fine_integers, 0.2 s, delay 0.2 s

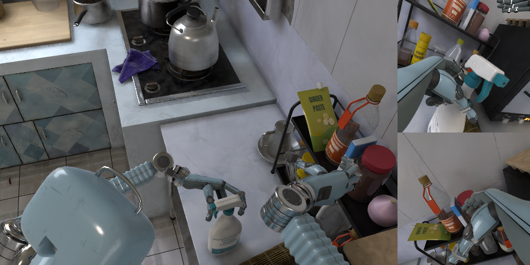R 499 -350 507, 78 46 -43, 43 -89 -16, 108, tips 16 23 126, 25 155 127, 7 155 127, -11 156 122, -28 156 103. L 452 -143 208, -76 -51 -41, -55 83 -2, 84, tips 16 -39 128, 25 -139 128, 6 -139 128, -9 -63 72, -21 -61 63. Camera -143 -274 1236, 63 23 -74, 37 -93 2
49869,-35049,50651,-23421,-4169,-14164,10800,1608,2282,12634,2492,15526,12730,655,15508,12731,-1141,15581,12247,-2801,15590,10296,45153,-14286,20812,5684,-19324,3942,8410,1648,-3852,12751,2528,-13915,12759,647,-13909,12758,-911,-6263,7153,-2055,-6083,6251

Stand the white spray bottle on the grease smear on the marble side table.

49870,-35081,50647,-23427,-4158,-14166,10800,1608,2282,12634,2493,15526,12730,655,15507,12731,-1141,15580,12247,-2801,15590,10296,44831,-13964,20816,5893,-19272,4076,8409,1661,-3838,12754,2525,-13911,12800,666,-13904,12703,-930,-6282,7044,-2008,-6090,6282
